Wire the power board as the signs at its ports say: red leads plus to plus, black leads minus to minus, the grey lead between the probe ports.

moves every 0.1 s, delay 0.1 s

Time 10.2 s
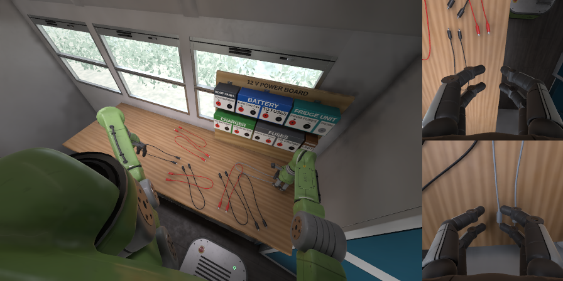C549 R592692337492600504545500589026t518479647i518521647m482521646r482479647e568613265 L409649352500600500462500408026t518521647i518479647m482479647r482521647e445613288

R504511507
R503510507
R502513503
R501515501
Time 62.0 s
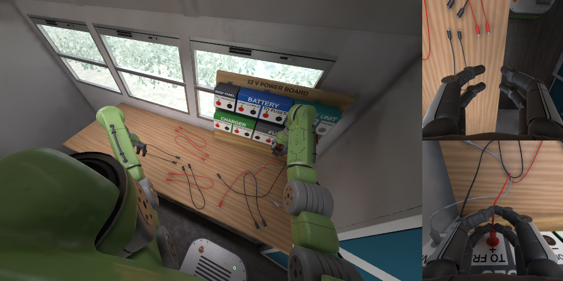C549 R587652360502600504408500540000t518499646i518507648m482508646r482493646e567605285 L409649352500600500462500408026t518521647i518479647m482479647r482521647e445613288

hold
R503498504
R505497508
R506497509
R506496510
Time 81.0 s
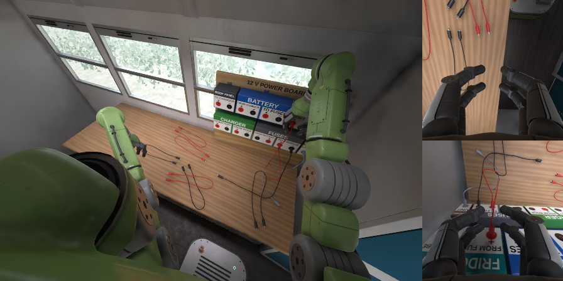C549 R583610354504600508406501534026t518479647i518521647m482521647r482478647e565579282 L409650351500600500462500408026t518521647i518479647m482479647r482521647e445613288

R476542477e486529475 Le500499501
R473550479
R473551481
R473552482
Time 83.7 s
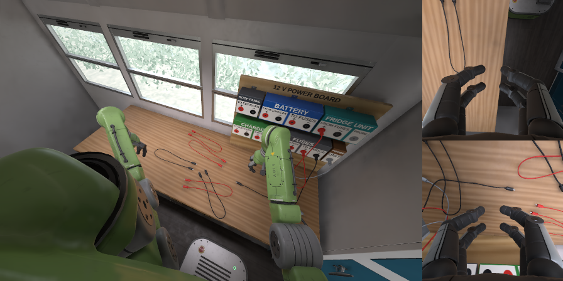C550 R559657338504600507406502534026t518479647i518521647m482521647r482479647e552614259 L410651351500600500462500408026t518521647i518479647m482479647r482521647e445612288

B499517500
hold
hold
hold
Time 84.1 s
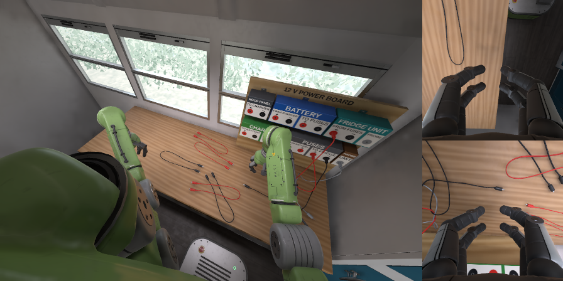C550 R560657338504600507406502534026t518479647i518521647m482521647r482479647e554614258 L411650351500600500462500408026t518521647i518479647m482479647r482521647e447612287

hold
hold
hold
hold
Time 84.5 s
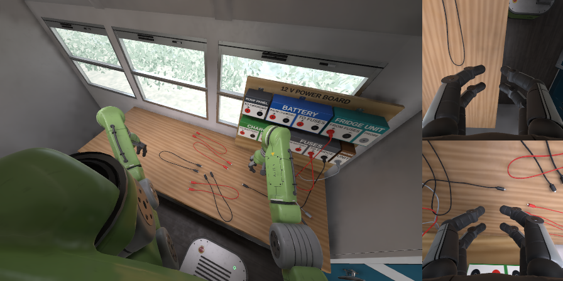C549 R558657338504600507406501534026t518479647i518521647m482521647r482479647e552614259 L409650352500600500462500408026t518521647i518479647m482479647r482521647e445612288

hold
hold
R500507497
R498516496500499500500
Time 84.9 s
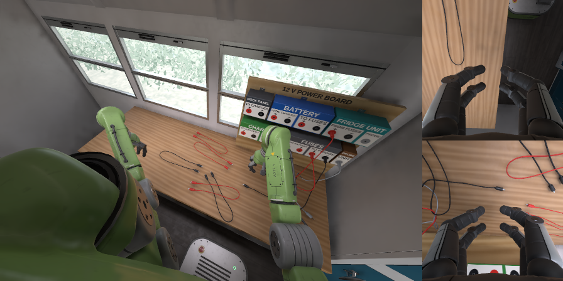C549 R558658338504600507406501534026t518479647i518521647m482521647r482479647e552614259 L409650352500600500462500408026t518521647i518479647m482479647r482521647e445612288

R496522494499494499500
R496522495499487499500
R497520495498478498500
R498517496496470498500
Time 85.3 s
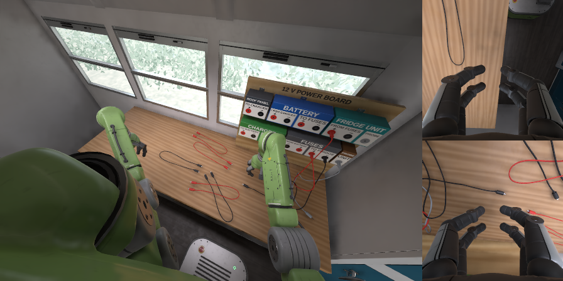C549 R557666337504600506402503522026t518479647i518521647m482521647r482479647e552618257 L409650352500600500462500408026t518521647i518479647m482479647r482521647e445612288

R498514496496467498500
R499512497496467498500
R499512497496467498500
R499511498495466499500
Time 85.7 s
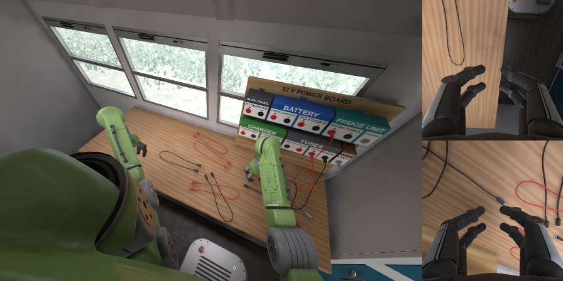C549 R556672336506600502403506475026t518479647i518521647m482521647r482479647e551617258 L409650352500600500462500408026t518521647i518479647m482479647r482521647e445612288

R499512497495466499500
R499512497496467500500
R498515497496467500500
R498517497496468500500e499498504
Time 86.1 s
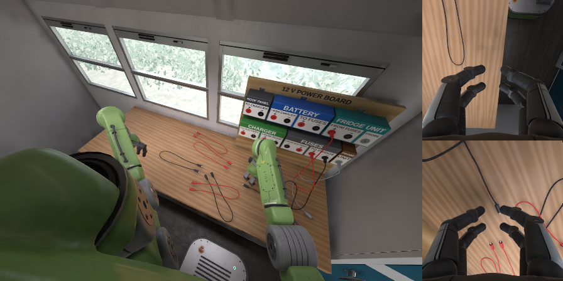C550 R556677335506600498426503432026t518479647i518521647m482521647r482479647e551617259 L409650352500600500462500408026t518521647i518479647m482479647r482521647e445612288

R498521497497478500500e499501503
R499522497499490500500e499505501
R499519497
R500513497
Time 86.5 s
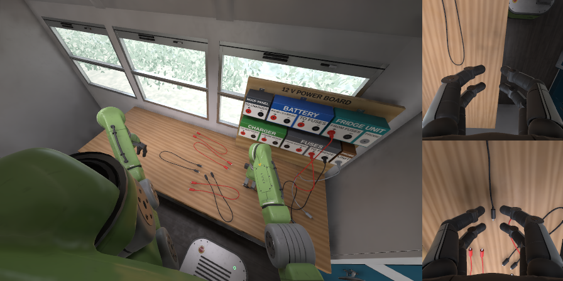C549 R555686334507600496447500415026t518479647i518521647m482521647r482479647e550618260 L409650352500600500462500408026t518521647i518479647m482479647r482521647e445613288

R500507498
R501503498500500500500
hold
hold
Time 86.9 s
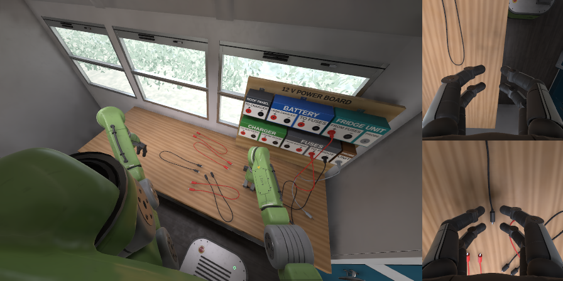C549 R554689334507600496447500415026t518479647i518521647m482521647r482479647e550619259 L409650352500600500462500408026t518521647i518479647m482479647r482521647e445613288

R500505499
R501512498
R501516498
R501516498
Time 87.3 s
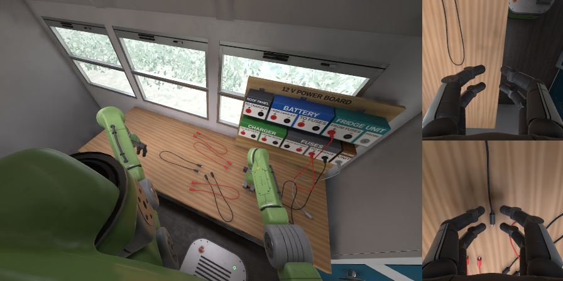C549 R555694333507600495447500415026t518479647i518521647m482521647r482479647e550621260 L409650352500600500462500408026t518521647i518479647m482479647r482521647e445613288

R501516499
R501515499
R500512498
R500508499t500503500i500497500m500497500r500504500
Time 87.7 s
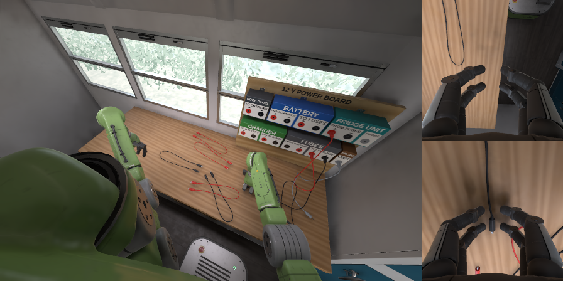C550 R555701333507600495447500415025t518479647i518521647m482521647r482479647e550623260 L409650352500600500462500408026t518521647i518479647m482479647r482521647e445613288

R500504499t500505500i500495500m500494500r500506500
R501502499t500505500i500495500r500506500
R501501499t500505500i500495500m500494500r500506500
R500501499t500505500i500495500m500494500r500506500
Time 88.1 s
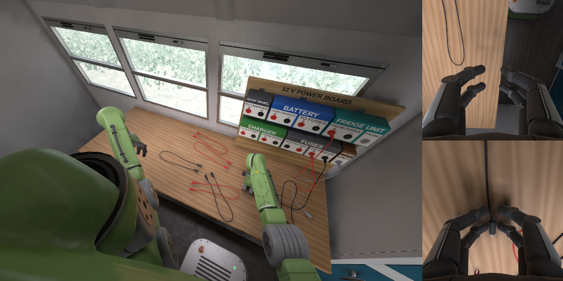C549 R555702333507600496447500415015t518485647i518516647m482516647r482485647e550623260 L409650352500600500462500408026t518521647i518479647m482479647r482521647e445613288

Rt500505500i500495500m500494500r500506500
R500502498t500505500i500495500m500499499r500502499
Rt500505500i500495500
R500503498t500505500i500495500m500499499
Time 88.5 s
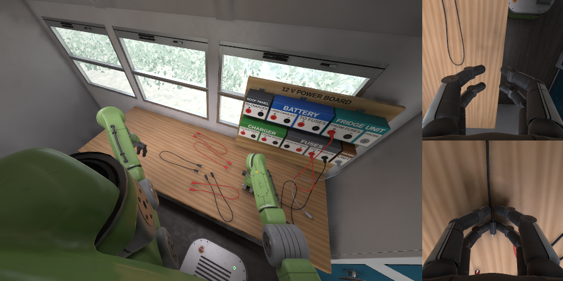C549 R555702334507600496447501415001t518492647i518509647m482514647r482487647e550623261 L409650352500600500462500408026t518521647i518479647m482479647r482521647e445613288

R500503498t500505500i500494500m500499500
R500504498t500505500i500494500m500499500r500501500
R500505498t500506499i500493499
R500506497500500501500t500509496i500487494m500489496r500511496
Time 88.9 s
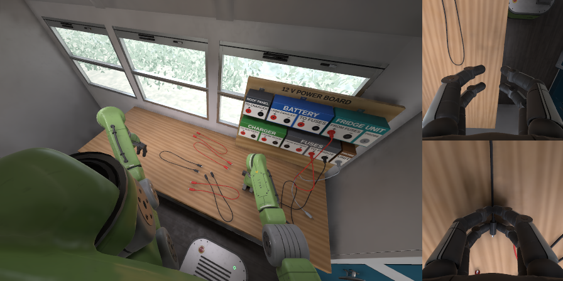C549 R555702334507600496447501415000t518494648i518507648m482514646r482487647e550624261 L409650352500600500462500408026t518521647i518479647m482479647r482521647e445613288

R500507497500500502500t500525484i500464475m500466481r500534480
R501507497501500502500t500538470i500450453m500451462r500549461
R501507497t500540465i500447445m500448454r500551453
Rt500539466i500448446
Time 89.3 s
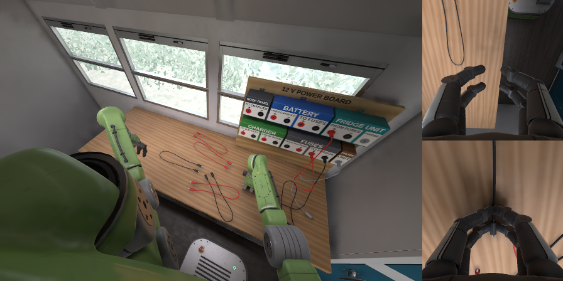C549 R555702334504600498447501415000t518497646i518506647m482512645r482490645e551624260 L409650352500600500462500408026t518521647i518479647m482479647r482521647e445613289

Rt500539467m500449455r500550454
hold
R501505497
R501499497
R503491497499501500500
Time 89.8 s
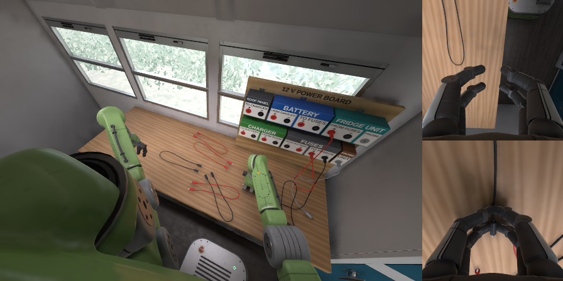C549 R555702333505600497447500415000t518497646i518506647m482512645r482490645e551624259 L409650352500600500462500408026t518521647i518479647m482479647r482521647e445613288

R504476497500502500500
R505462497501504500500
R507451496501507500500
R508443496500511500500
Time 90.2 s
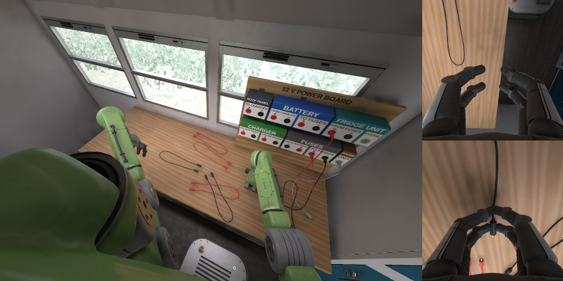C550 R557689332504600498442501418000t518497646i518506647m482512645r482490645e551621256 L409650351500600500462500408026t518521647i518479647m482479647r482521647e445612288

R509438496500515500500
R510438496501517500500
R516440494503519500500
R523442491504520500500
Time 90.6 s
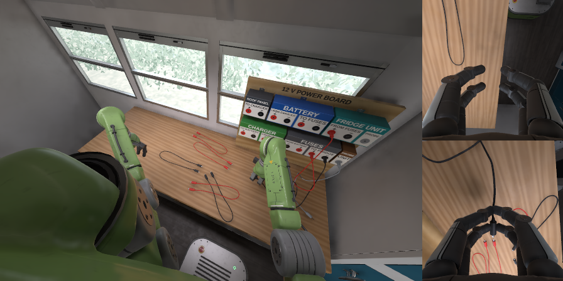C550 R562661331504600501423504437000t518497646i518506647m482512645r482490645e553612255 L409650352500600500462500408026t518521647i518479647m482479647r482521647e445612288

R531447487507522500500
R538452484510523500500
R545458481512523499500
R548462480512523499500
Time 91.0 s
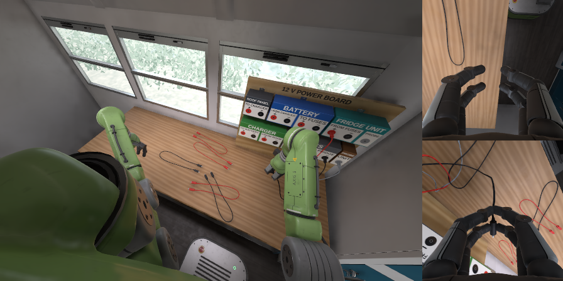C549 R578641325507599515407511466000t518497646i518506647m482512645r482490645e556608248 L409650352500600500462500408026t518521647i518479647m482479647r482521647e445612288

R550465480512524499500
R550466481511524499500
R549466481511523498500
R549465481512522497500
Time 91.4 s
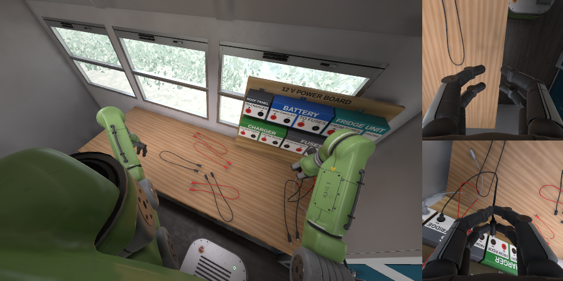C549 R596629319514595526401515496000t518497646i518506647m482512645r482490645e560609243 L409650352500600500462500408026t518521647i518479647m482479647r482521647e445613288

R548465481511520497500
R547467483510518497500
R545471490506516498500
R543476500503514501500
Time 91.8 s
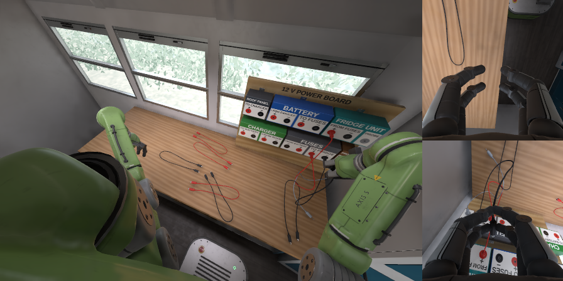C549 R618614313525591534405516527000t518497646i518506647m482512645r482490645e565607244 L409650352500600500462500408026t518521647i518479647m482479647r482521647e445613288

R539482513500512503500
R534489524498510505500e534486538 Le500499500
R526496528492507509500
R518499527486504513500
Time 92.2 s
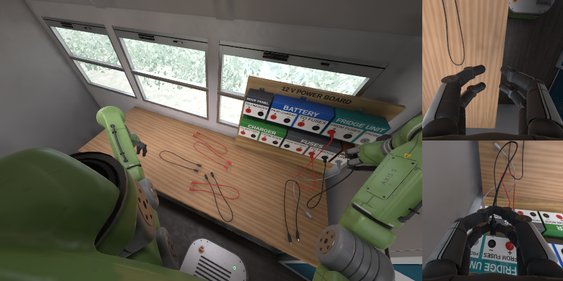C549 R630610321521594526408510538000t518497646i518506647m482512645r482490645e578598257 L409649352500600500462500408026t518521647i518479647m482479647r482521647e445611288

R513500525483502515500
R511501524483501514500
R509501521486500511500
R505500515492499506500
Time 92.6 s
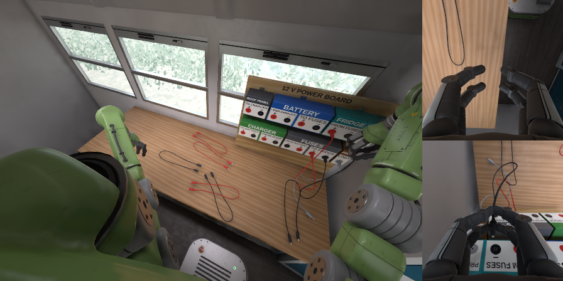C550 R635610330502600503408501539000t518497646i518506647m482512645r482490645e589576272 L409649351500600500462500408026t518521647i518479647m482479647r482521647e445611288

R502500509
R500501504500500500500
R499500501
hold
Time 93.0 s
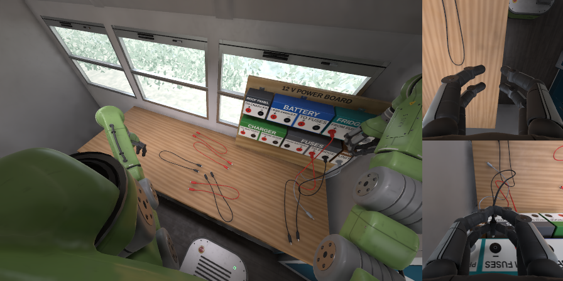C550 R636611333500600500408500538000t518497646i518506647m482512645r482490645e591574275 L409649351500600500462500408026t518521647i518479647m482479647r482521647e445611288

R500500500
hold
hold
hold
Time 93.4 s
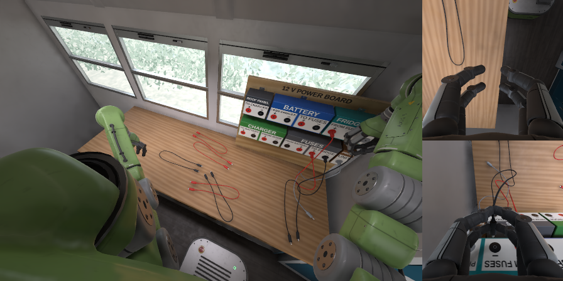C550 R636611333500600500408500538000t518497646i518506647m482512645r482490645e591574276 L409649351500600500462500408026t518521647i518479647m482479647r482521647e445611287

hold
hold
hold
R498500499
hold
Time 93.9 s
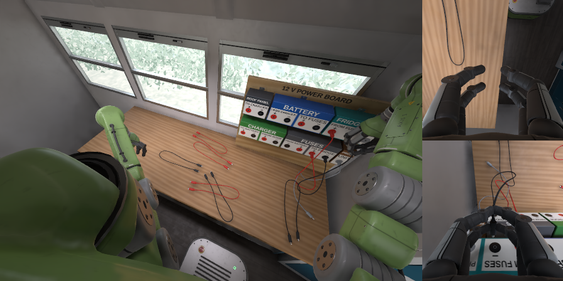C550 R636611333500600500408500538000t518497646i518506647m482512645r482490645e591574276 L409649351500600500462500408026t518521647i518479647m482479647r482521647e445611288

hold
hold
R500499498
hold
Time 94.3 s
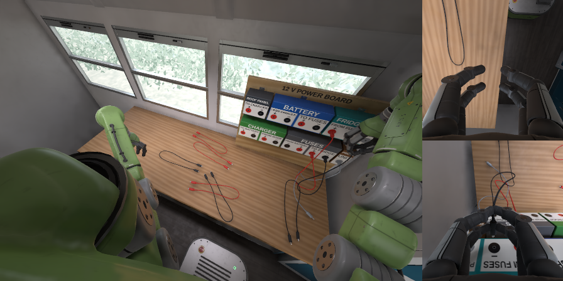C550 R636611333500600500408500538000t518497646i518506647m482512645r482490645e591574276 L409649351500600500462500408026t518521647i518479647m482479647r482521647e445611288

hold
R501499503499500501500
R502499507497500502500
R503499510496500502500
R503499510497500501500
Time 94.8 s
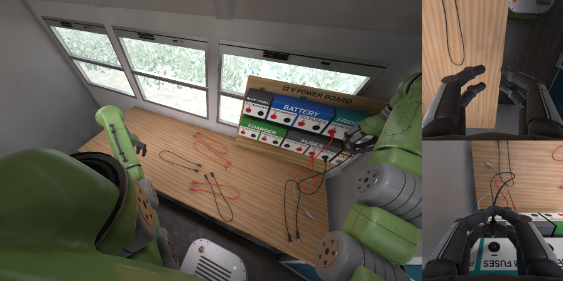C549 R636611336498600496408499538000t518497646i518506647m482512645r482490645e593571280 L409649351500600500462500408026t518521647i518479647m482479647r482521647e445611288

R504498509498499500500
R504498508
R503499506
R502499505
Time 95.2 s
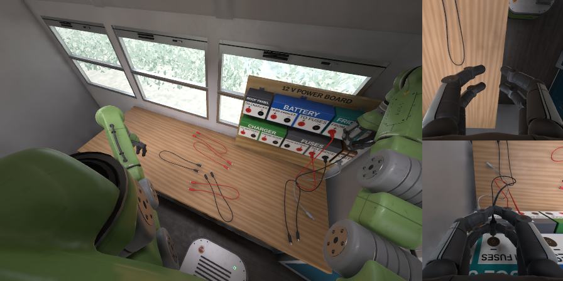C550 R638611340498600494407500538000t518497646i518506647m482512645r482490645e595568283 L409649351500600500462500408026t518521647i518479647m482479647r482521647e445611287

R502499504
R502499504
R502499504501500500500
R502499504503500499500
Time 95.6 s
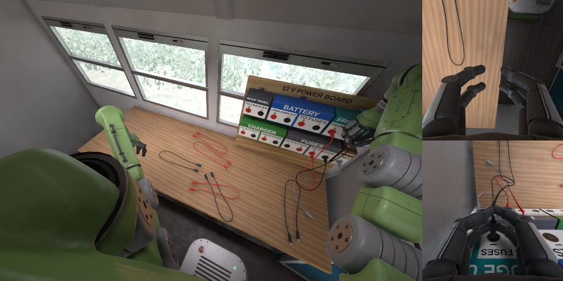C550 R639611342498600494407500538000t518497646i518506647m482512645r482490645e596568285 L409649351500600500462500408026t518521647i518479647m482479647r482521647e445611288

R503500505505500498500e500506499
R503500506507501497500
R504499506507501497500
R503500506506500497500
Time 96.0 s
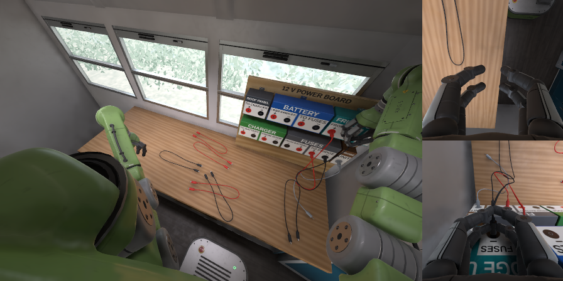C549 R640611345500600501408500538000t518497646i518506647m482512645r482490645e596572285 L409649352500600500462500408026t518521647i518479647m482479647r482521647e445611289

hold
R504500506503500499500
R503499505500500500500
R502499503498500500500r500550455
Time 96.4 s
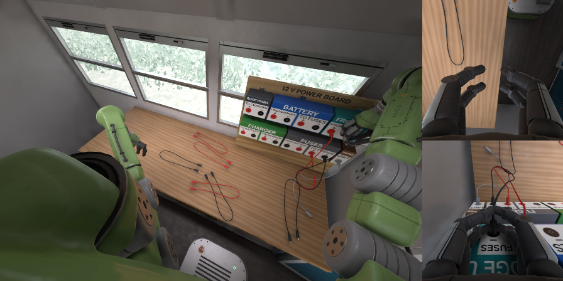C549 R641611346501600505408499538000t518497646i518506647m482512645r482490645e597574286 L410649352500600500462500408026t518521647i518479647m482479647r482521647e446612290

R502499503498500500500
R502500502
R502500502500500500500
hold
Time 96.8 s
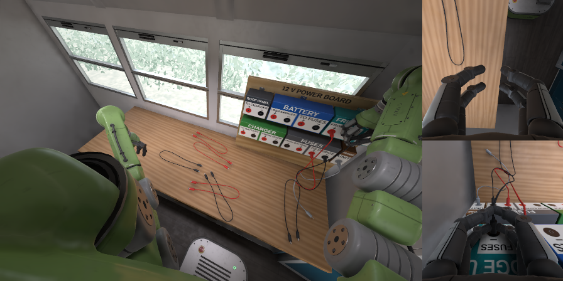C549 R640611345501600502408500538000t518497646i518506647m482512645r482491645e596572285 L409649352500600500462500408026t518521647i518479647m482479647r482521647e445612289

hold
R501500501
R500500500
R500500499
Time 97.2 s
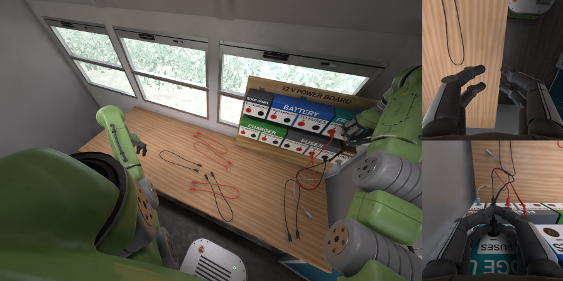C549 R640611345501600502408500538000t518497646i518506647m482512645r482491645e596572285 L409649352500600500462500408026t518521647i518479647m482479647r482521647e445611289

R500500498
R499500498
R499500498
hold
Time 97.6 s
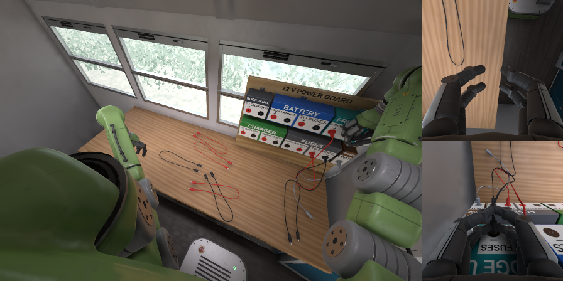C549 R640611344502600502408501538000t518497646i518506647m482512645r482491645e595573283 L409649352500600500462500408026t518521647i518479647m482479647r482521647e445611288

hold
Rt500534472i500451453m500452460r500546461
R499499498t500516488i500470478m500470482r500528483
Rt500491499i500502496m500497498r500500499
R499497497t500482501i500515499m500509501r500489501
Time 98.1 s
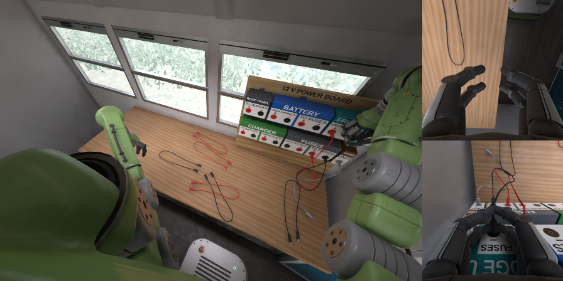C550 R639611344501600502408500538000t518496645i518505646m482512646r482490645e595573283 L409649351500600500462500408026t518521647i518479647m482479647r482521647e445611287

R497492492t500482502i500516501m500510501r500488501
R495486486t500490501m500510501r500489501
R491485477502500499500m500504501r500496501
R487488470504500497500t500501500m500500501
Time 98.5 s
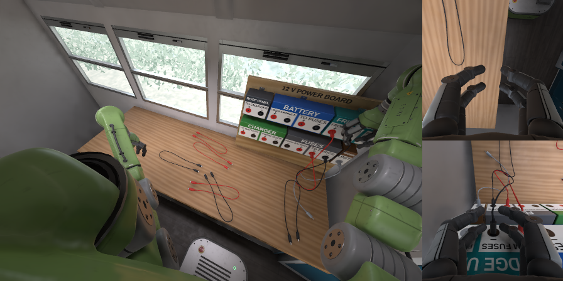C550 R638607340502600503408500538026t518478646i518520646m482522647r482478646e593572279 L409649351500600500462500408026t518521647i518479647m482479647r482521647e445611287

R485493467504500497500m500498500r500501500
R486497469503500498500r500501500
R490499476
R494500483
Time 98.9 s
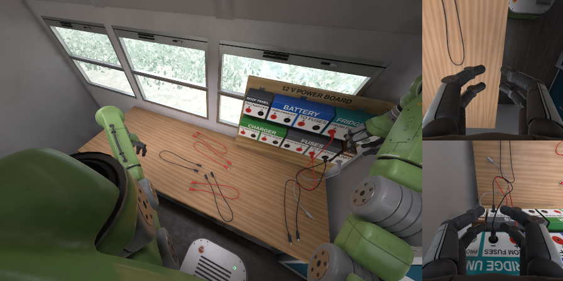C549 R633605329506599509408502538026t518479646i518521646m482521647r482478647e586577268 L409649352500600500462500408026t518521647i518479647m482479647r482521647e445611288

R497500491
hold
R500500498
hold
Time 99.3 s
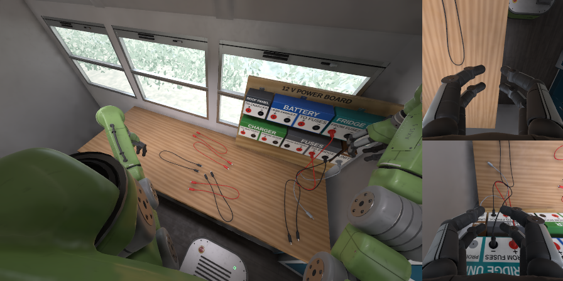C550 R631605325505600508408502538026t518479646i518521646m482521647r482479647e585577266 L409649352500600500462500408026t518521647i518479647m482479647r482521647e445611288

hold
B500503500
B500513500
B500527500
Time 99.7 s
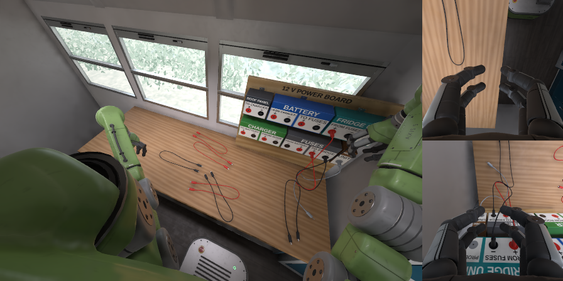C549 R631605325505600508408501538026t518479646i518521646m482521647r482479647e583576267 L408649352499600500462500408026t518521647i518479647m482479647r482521647e443611288

R495498501 B500540500
B500549500
B500554500
B500555500
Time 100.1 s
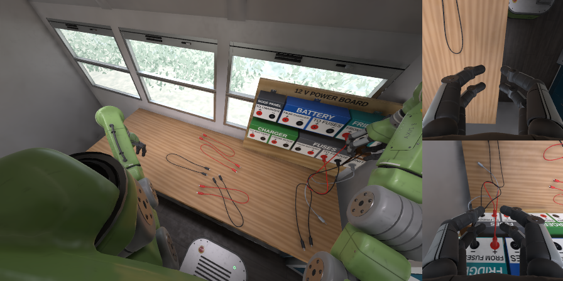C550 R631604325506600508408502538026t518479646i518521646m482521647r482479647e588576265 L409650351500600500462500408026t518521647i518479647m482479647r482521647e448612287

B500551499
B500542499
B500530500
B500517500
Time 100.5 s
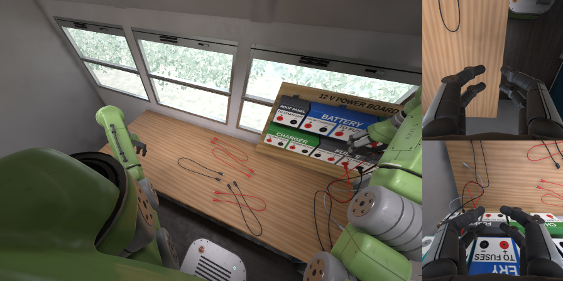C550 R632604325506600508408502538026t518479646i518521646m482521647r482479647e587576265 L410650351500600500462500408026t518521647i518479647m482479647r482521647e447611287

hold
hold
hold
hold
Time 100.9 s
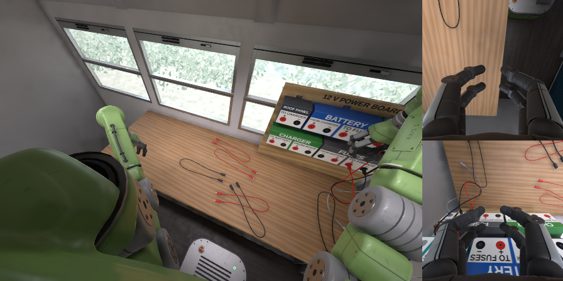C549 R632605325505600508408502538026t518479646i518521646m482521647r482479647e584576266 L409649351500600500462500408026t518521647i518479647m482479647r482521647e445611288

hold
hold
hold
hold
